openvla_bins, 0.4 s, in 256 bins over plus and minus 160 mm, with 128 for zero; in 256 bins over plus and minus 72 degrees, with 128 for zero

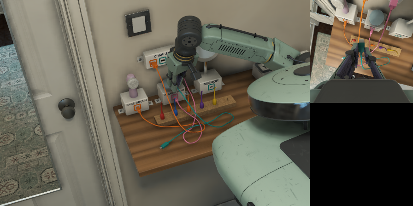R 68 -66 1385, -11 53 84, 84 -40 37, 16. Base. Camera 1012, -9 -77 -63

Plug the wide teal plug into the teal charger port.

115 88 175 111 152 137 1 128 128 128
